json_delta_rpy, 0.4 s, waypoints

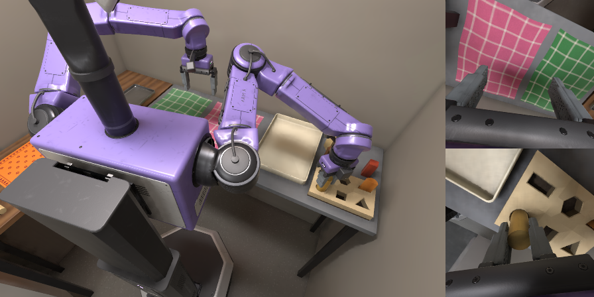R 263 -504 73, 2 0 -100, 53 -85 1, 30. L 424 -18 233, 0 0 -100, 0 100 0, 94. Base. Camera -206 -308 693, 62 21 -76, 30 -95 -2

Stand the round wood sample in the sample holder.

{"right": {"position": {"x": -0.1, "y": 0.3, "z": -13.3}, "grip": 0.21}, "left": {"position": {"x": -0.1, "y": 0.0, "z": 0.0}}}
